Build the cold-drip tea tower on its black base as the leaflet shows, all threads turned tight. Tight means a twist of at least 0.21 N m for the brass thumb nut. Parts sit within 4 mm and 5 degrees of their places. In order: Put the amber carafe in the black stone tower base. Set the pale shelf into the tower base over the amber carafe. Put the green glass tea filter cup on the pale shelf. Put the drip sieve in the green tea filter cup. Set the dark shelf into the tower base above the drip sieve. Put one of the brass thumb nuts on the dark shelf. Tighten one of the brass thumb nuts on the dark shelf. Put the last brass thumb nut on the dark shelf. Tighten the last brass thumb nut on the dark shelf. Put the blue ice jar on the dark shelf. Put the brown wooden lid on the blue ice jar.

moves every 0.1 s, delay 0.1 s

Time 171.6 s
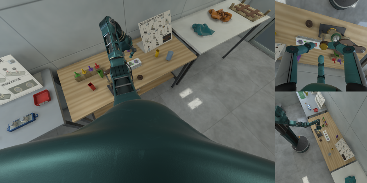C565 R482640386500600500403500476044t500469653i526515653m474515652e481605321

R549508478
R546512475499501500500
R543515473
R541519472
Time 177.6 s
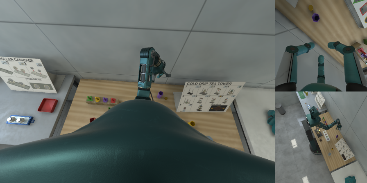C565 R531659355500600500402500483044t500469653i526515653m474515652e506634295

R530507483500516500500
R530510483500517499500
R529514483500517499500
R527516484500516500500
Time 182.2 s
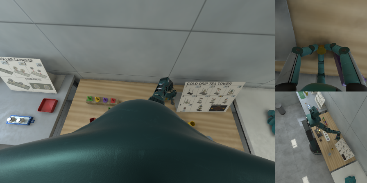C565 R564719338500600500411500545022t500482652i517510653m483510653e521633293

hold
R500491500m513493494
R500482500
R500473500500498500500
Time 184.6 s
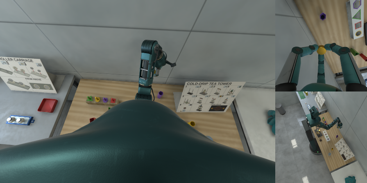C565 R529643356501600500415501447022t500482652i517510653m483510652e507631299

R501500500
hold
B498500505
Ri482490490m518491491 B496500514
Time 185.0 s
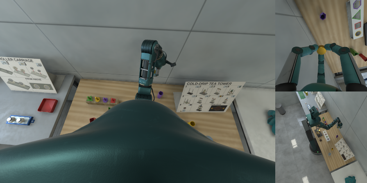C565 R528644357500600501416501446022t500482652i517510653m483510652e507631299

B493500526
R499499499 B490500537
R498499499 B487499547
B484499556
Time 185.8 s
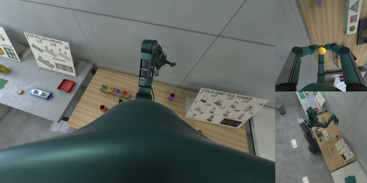C565 R528644357500600500415501447022t500482652i517510653m483510652e507631299

R499499500 B477498582
Ri482491490m518491491 B476498583
Ri482491490m518491491 B476498582
Ri482491490m518491491 B477498581
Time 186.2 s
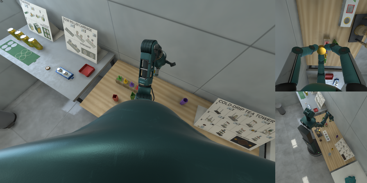C565 R528643357501600500415501447022t500482652i517510653m483510653e507631299

R501500499i482491490m518491490 B478498578
Ri482491491m518491491 B479498573
Ri482491491m518491491 B481498567
Ri482491491m518491491 B483499559
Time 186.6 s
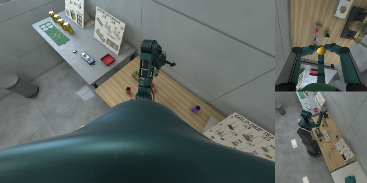C565 R528643357501600500415501447022t500482652i517510653m483510653e507631299

Ri482491490m518491490 B485499552
Ri482491490m518491491 B487499543
R501500500i482491490m518491491 B490499534
Ri482491491m518491491 B494499523
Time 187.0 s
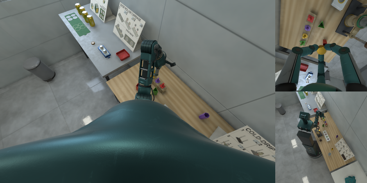C565 R528643357501600501415501447022t500482652i517510653m483510652e507631300

Ri482491491m518491491 B497499513
R502500501i482491490m518491490 B498499501
Ri482491490m518491491 B494500490
Ri482491490m518492491 B488500479
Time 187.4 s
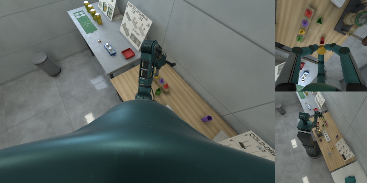C565 R528643356501600500415501447022t500482652i517510653m483510652e507631299

R501499498i482491491m518492491 B482500468
R501498496i482491491m518492491 B476500457
Ri482491490m518492490 B471501446
Ri481491490m518492491 B465502437
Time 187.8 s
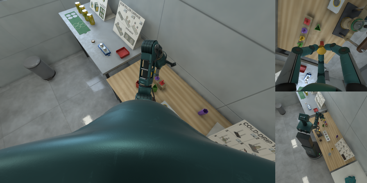C565 R529644356501600500415501447022t500482652i517510653m483510653e507631299

R501500499i481491490m518492491 B461502430
Ri481491490m518492491 B458503425
Ri482491490m518492491 B456503420
R500499499500501500500i482491490m518492491 B453504417
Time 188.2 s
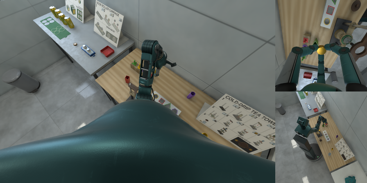C565 R529644356500600500415500447022t500482652i517510653m483510652e507631299

Ri481491490m518492491 B451504415
Ri482491490m518492491 B452504415
Ri482491490m518492491 B453504418
Ri482491490m518492491 B454504419
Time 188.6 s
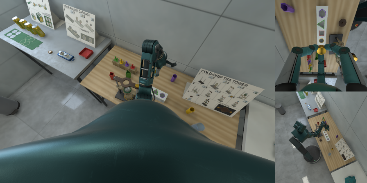C565 R529644357500600500415500447022t500482652i517510653m483510652e507631300

Ri482491490m518492491 B456504425
Ri482491490m518492491 B459504431
Ri482491490m518492491 B463503439
Ri482491490m518492491 B468503447
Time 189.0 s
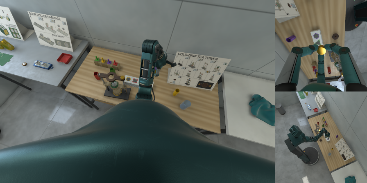C565 R529643357500600500415500447022t500482652i517510653m483510652e507631300

R498500501i482491490m518492491 B474502456
Ri482491490m518492491 B479502466
Ri482491490m518492491 B485501476
Ri482491490m518492491 B491501486
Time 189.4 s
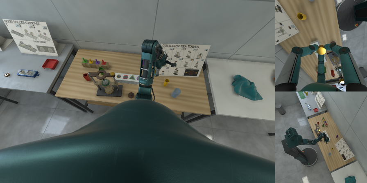C564 R529643357500600501415500447022t500482652i517510653m483510652e507631300

R498500502500499500500i481491490m518492491
Ri481491490m518492491
Ri481491490m518492491
Ri481492490m518492491
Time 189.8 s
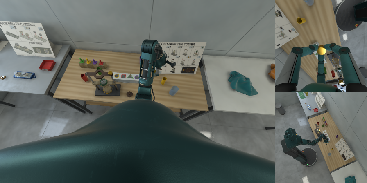C565 R528643357500600501415500447022t500482652i517510653m483510652e507631300

R501500499i481492490m518492491
Ri481492490m518492491
Ri481492490m518492491
Ri481492490m518492491
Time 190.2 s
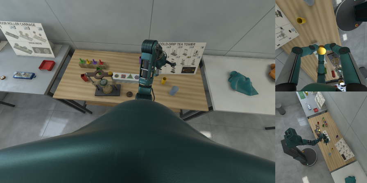C565 R529643357500600501415500447022t500482652i517510653m483510652e507631299

Ri481492490m518492491
Ri481492490m518492491
R499499500i481492490m518492491 B500500500
R491497502500497500500i481492490m518492491
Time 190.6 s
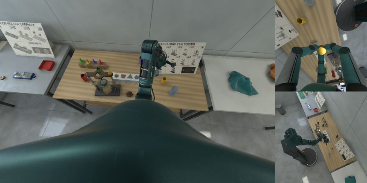C565 R529644356500600501415500447022t500482652i517510653m483510652e507631299

R479495506500492500500i481492490m518492491
R466493509500488500500i481492490m518492491
R458493510500486500500i481492490m518492491
R453493509500484500500i481492490m518492491
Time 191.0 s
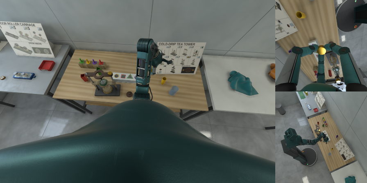C565 R520642359500600500421500438022t500482652i517510653m483510652e503631301

R450493508500482500500i481492490m518492491
R449493507500482500500i481492490m518492491
R449495506500482500500i481492490m518492491
R449496505500482501500i481492490m518492491
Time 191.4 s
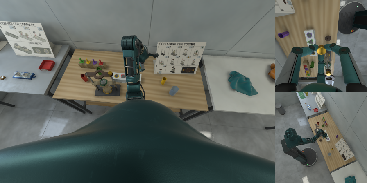C565 R500639362501600500439501421022t500482652i517510653m483510652e494629303

R449496505500482501500i481492490m518492491
R449497504500482501500i481492490m518492491
R449498502500482500500i481492490m518492491
R449498501500482500500i481492490m518492491
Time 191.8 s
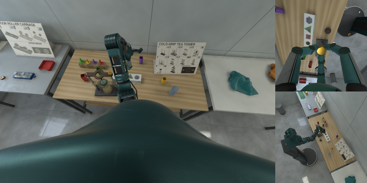C565 R478638364501600500462500408022t500482652i517510653m483510652e484627303

R449498500500482501500i481492490m518492491
R449499499500483501500i481492490m518492491
R449499499500483501500i481492490m518493491
R449500498500482500500i481492490m518493491
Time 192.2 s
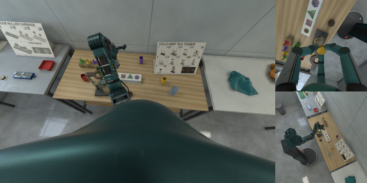C565 R457637365501600500487500401022t500482652i517510653m483510652e475624303

R448501497500482500500i481492490m518493491
R448502496500482501500i481492490m518493491
R449502496500482501500i481492490m518493491
R453502495501483501500i481492490m518493491
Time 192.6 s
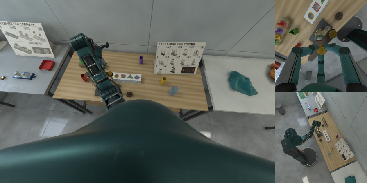C565 R435638364501600500513499401022t500482652i517510653m483510652e465620302

R457502494501485501500i481492490m518493491
R465502494500488501500i481492490m518493491
R473501496500491501500i481492490m518493491
R485501498500495501500i481492490m518493491
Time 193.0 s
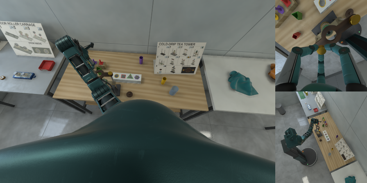C565 R417639361501600500535500406022t500482652i517510653m483510652e458616301

R494500499i481492490m518493491
R500500500i481492490m518493491
Ri481492490m518493491
Ri481492490m518493491
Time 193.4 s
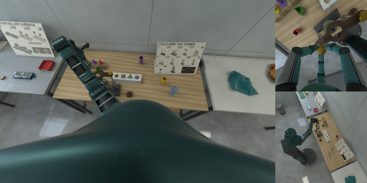C565 R412639361500600500539500408022t500482652i517510653m483510652e456615301

Ri481492490m518493491
Ri481492490m518493491
Ri481492490m518493491
Ri481492490m518493491
Ri481492490m518493491
R500500500i481492490m518493491
R494506499i481492490m518493491
R487514498i481492490m518493491
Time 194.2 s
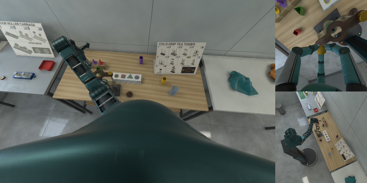C565 R412639361500600500539500408022t500482652i517510653m483510652e456615301

R488518498i481492490m518493491
R494519499i481492490m518493491
R499516499i481492490m518493491
R501513499i481492490m518493491
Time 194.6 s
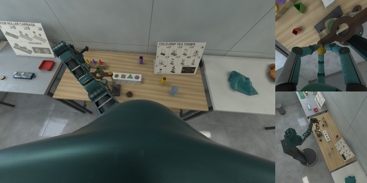C565 R409646360500600500539500408022t500482652i517510653m483510652e456616299

R501508500i481492490m518493491
Ri481492490m518493491
Ri481493491m518493491
Rt500511495i483493492m517494492
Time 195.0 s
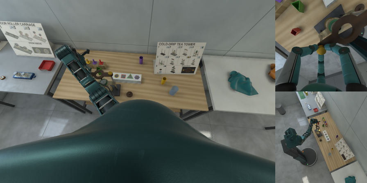C565 R408650360500600500539500408022t500482652i517510652m483510652e456617298

Rt500508497i486495494m513495495
R501501500t500510496i484494493m515495494
R501501500500501500500t500512495i482493492m518493492
R501501500500516500500t500512494i482493491m518493491
R501501500500535499500i483494492m517493492
R501501500500547499500t500511495i483494492m517494492
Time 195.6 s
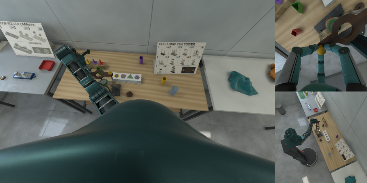C565 R408650360500600500531500405022t500482652i517510652m482510653e455617298

R500501500500550500500i484494492m517494492
R500501500500550500500i484494492m517494492
R500500500500549499500t500510495i484494492m516494492
R500500500501544499500i484494492m516494492
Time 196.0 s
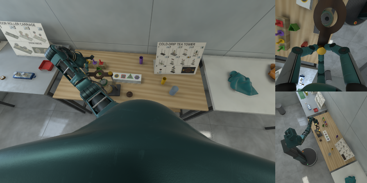C565 R408650360500600500462499407022t500482652i517510653m483510653e448608300

R500500501501537500500i484494492m516494492
R500500501500532500500i484494493m515494493
R500500500500522500500t500505498i492497497m507497497
R500499499t500500501i499500500m500500501
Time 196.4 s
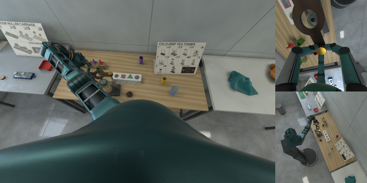C565 R409650360500600500418500442022t500482652i517510653m483510652e442593305

Rt500499500i501500500m499500500
R500500499500498500500t500499500i501501500m499501500
R500500500500488500500t500498499i502501499m499501499
R500500500499474500500t500497499i503501499m497501499
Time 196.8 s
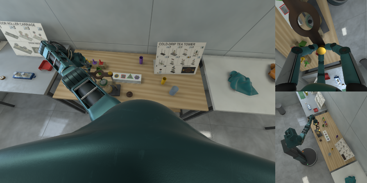C565 R409649360500600500414500449026t500480652i519511653m481511653e441590305

R500500500500464500500t500494500i505503500m495503500
R500500499500457500500m496502500
R500500499500452500500
R501500500500448500500t500498500
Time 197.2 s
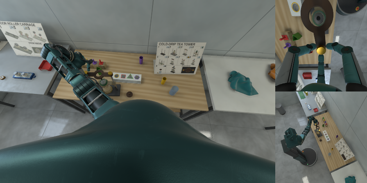C565 R408649360500600500447500415036t500475652i523513653m477513653e446605300

R501500500500448500500
R501500501500448500500
R501500501500451500500t500502500i498499500m502499500
R501500501500467501500t500508500i493496500m507496500
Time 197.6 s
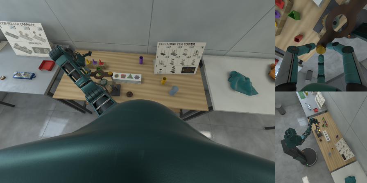C565 R408649360501600500520500402038t500473652i524514653m476514652e454616298

Rt500511500i489494500m510494500
Rt500511500i490494500m510494500
Rt500502499i496498498m504498498
Rt500505496i493496494m508495494
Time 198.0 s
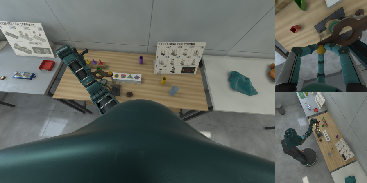C565 R408649360500600500547500412024t500480653i517510654m482510654e457617298

R501502500500503500500t500507495i490494493m511494493
R500501500500520500500m510494494
R500500499500540499500i491495496
R500499499500551499500
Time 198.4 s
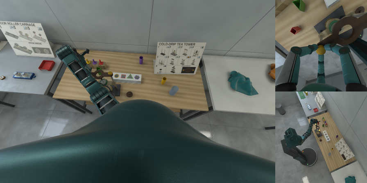C565 R408650360500600500537500407023t500480652i517510652m483510652e456617298

R500499500500553500500t500509496i490494495m511493494
R500499500500552500500i489493494m512493494
R500499500500551499500
R500499500501546499500
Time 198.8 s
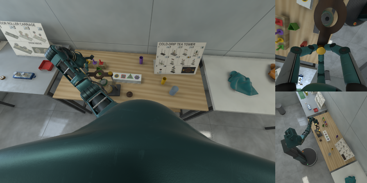C565 R409650360500600499464499407022t500480651i517510652m483510652e448609299

R500499500501539500500
R500499500500534500500t500508497i490494495m510493495
R500499500500522500500t500503499i496498498m504497498
Rt500499500i501500500m499500500
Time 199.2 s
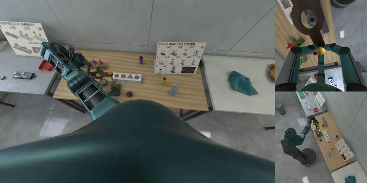C565 R408650360500600500418500443022t500480651i517510652m483510652e442593304

R501499500500500500500t500499500
R501500500500497500500t500498500i501501500m499501500
R500500500500486500500t500498500i502501500m498501500
R500500500499472500500t500496500i503502500m497502500
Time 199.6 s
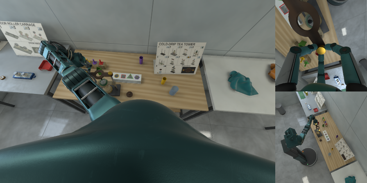C565 R408649360500600500414500448026t500479652i518511652m481511652e441591305

R500500500500462500500t500497500
R501501500500455500500t500497500i503502500m497501500
R501501499500450500500
R501500500500449500500i502501500
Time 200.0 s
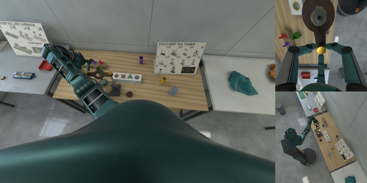C565 R408649360500600500451500413034t500475652i521512652m478513652e446606300

R501500500500449500500t500499500
R501500500500448500500
R501500501500453500500t500502500i497499500m502499500
R501500501500471501500t500508500i492496500m507496500
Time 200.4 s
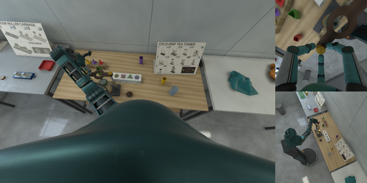C565 R408649360501600500524500403037t500473652i523513652m477513652e454616298

Rt500511500i490494500m510494500
Rt500510500i491495500m509495500
R500500500500501500500t500501499i497498498m503498498
Rt500504496i493496494m508495494
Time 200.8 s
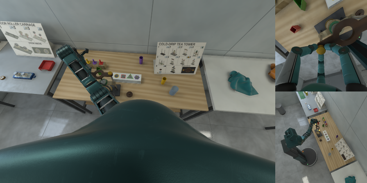C565 R408649360500600500548500412024t500480653i517510654m482510654e457618298

R500501500500506500500t500509495i488493492m513493492
R500500500500524500500t500509495
R500499500500543500500
R500499500500551499500
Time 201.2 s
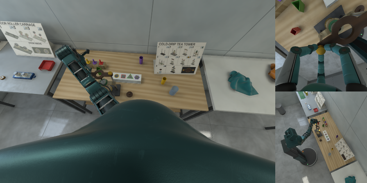C565 R408650360500600500534500406023t500480652i516509651m483510652e456617298

R500499500500552499500i490494495
R500499500500553500500t500508497
R500499500501552500500
R500499500501545499500
